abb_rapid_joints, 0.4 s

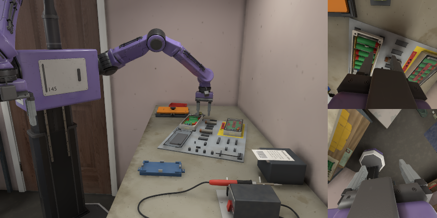R joints 169 -16 -13 122 40 -63 -8, 415 -280 229, 0 0 -100, 0 -100 0, 94. L joints 122 26 -44 76 48 -60 70, 415 640 63, -1 0 -100, 86 51 -1, 50. Torso joints 749. Base. Camera 1125 -410 439, -67 69 -27, 72 70 -1
T_ROB_R: MoveAbsJ [169.2,-16.3,-13.3,121.5,39.8,-62.7,-7.7], vmax, fine, tool0;
T_ROB_R: g_MoveTo 94.0;
T_ROB_L: MoveAbsJ [122.4,26.1,-44.3,75.6,48.1,-60.3,70.4], vmax, fine, tool0;
T_ROB_L: g_MoveTo 50.1;
Set_torso [749.4];
Set_base [0.0,0.0,0.0];

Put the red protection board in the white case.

T_ROB_R: MoveAbsJ [169.1,-16.3,-13.4,121.6,39.7,-62.5,-7.8], vmax, fine, tool0;
T_ROB_L: MoveAbsJ [110.3,33.1,-38.1,54.5,49.2,-68.3,71.5], vmax, fine, tool0;
Set_torso [750.2];
